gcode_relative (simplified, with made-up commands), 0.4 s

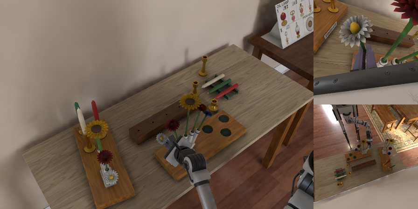R 751 200 185, 86 -14 -49, 13 -87 47, 5. Base. Camera 166 688 1202, 56 -42 -72, -61 -80 -1

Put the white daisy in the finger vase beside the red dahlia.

G91 G1 X0.3 Y-8.8 Z-15.1 A0.0 B0.0 C0.0 S6.4
